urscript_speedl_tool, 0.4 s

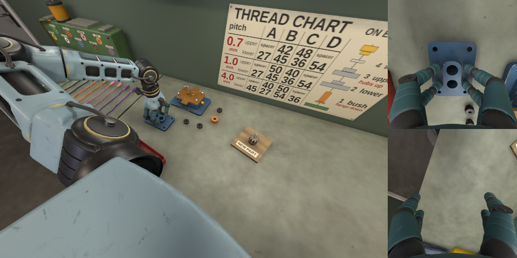R 407 244 -35, -1 100 -1, -4 1 100, 112, tips 19 -66 131, 19 66 131, -19 66 131, -19 -66 131. L -158 487 441, 0 100 0, 49 0 87, 38, tips 19 27 131, 19 -28 131, -19 -27 130, -19 27 131. Base. Head 47 52. Camera 514, 0 79 61, 100 0 0

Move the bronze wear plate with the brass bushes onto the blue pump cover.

speedl(in_tool([0.000, 0.000, 0.000, 0.00, 0.00, 0.00]), a=5) # right
rq_move(0) # right
set_thumb([0.000, 0.000, 0.000]) # right
set_index([0.000, 0.000, 0.000]) # right
set_middle([0.000, 0.000, 0.000]) # right
set_ring([0.000, 0.000, 0.000]) # right
speedl(in_tool([-0.007, 0.023, -0.100, 0.00, 0.00, -0.11]), a=5) # left
rq_move(25) # left
set_thumb([0.000, 0.086, -0.001]) # left
set_index([0.000, -0.087, -0.002]) # left
set_middle([0.000, -0.091, -0.002]) # left
set_ring([0.000, 0.092, -0.002]) # left
set_base([0.000, 0.000, 0.000])
set_head([0.00, 0.00])
